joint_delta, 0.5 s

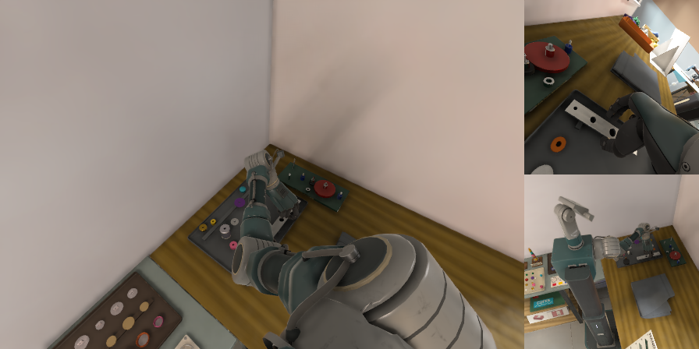R joints 32 2 51 67 -54 -109 120, 377 -453 43, 1 0 -100, -99 -15 -1, 38, tips 15 21 124, 24 73 126, 7 73 125, -10 40 66, -21 40 59. Torso joints 844. Base. Head -46 48. Camera 108 -61 763, 47 -48 -75, -72 -70 0

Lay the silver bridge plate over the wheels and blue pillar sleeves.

R494501508468509528524501t500500500m500500500r500500500l500500499 B500500500
